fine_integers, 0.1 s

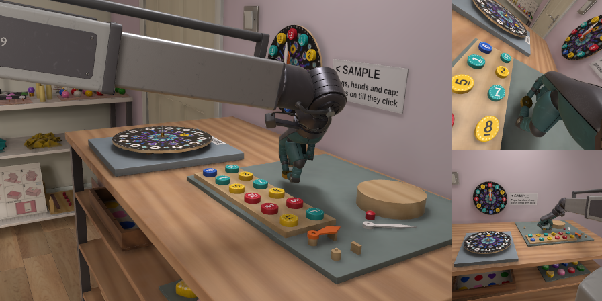R 768 -67 32, 1 3 -100, 45 89 3, 3, tips 17 30 104, 19 65 104, 7 31 72, -8 29 64, -17 31 57. Base. Camera 137 -738 350, 55 79 -27, 82 -57 2
76767,-6737,3235,7322,30522,534,319,1740,2998,10412,1858,6500,10423,666,3135,7176,-784,2856,6440,-1727,3086,5671,0,0,0

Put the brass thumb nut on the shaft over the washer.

75919,-2255,5634,4502,31090,533,0,1826,3871,9993,1991,5633,10026,665,3201,7058,-796,2854,6309,-1676,3107,5733,14,-5,1
